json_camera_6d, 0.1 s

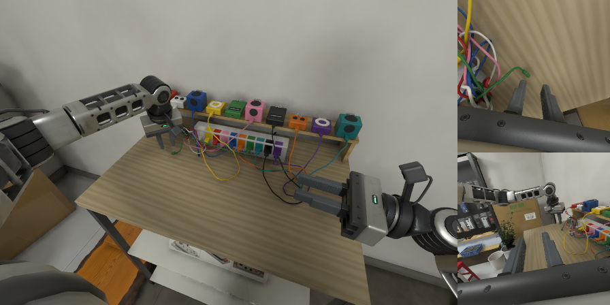R 137 64 370, -91 -27 30, 40 -62 68, 29. L -209 -31 677, -10 61 79, -89 30 -35, 26. Base. Head 25 42. Camera 505, 0 -74 -67
{"right": {"position": [0.137, 0.064, 0.370], "rotation": [0.000, -0.740, -0.672, 0.403, -0.615, 0.677], "gripper": 0.029}, "left": {"position": [-0.209, -0.031, 0.677], "rotation": [0.448, 0.735, -0.509, -0.888, 0.301, -0.346], "gripper": 0.026}, "base": [0.000, 0.000, 0.000], "head": [0.435, 0.734]}

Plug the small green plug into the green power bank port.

{"right": {"position": [0.140, 0.066, 0.368], "rotation": [0.000, -0.740, -0.672, 0.411, -0.613, 0.675], "gripper": 0.029}, "left": {"position": [-0.203, -0.032, 0.679], "rotation": [0.446, 0.736, -0.509, -0.890, 0.300, -0.344], "gripper": 0.026}, "base": [0.000, 0.000, 0.000], "head": [0.434, 0.734]}
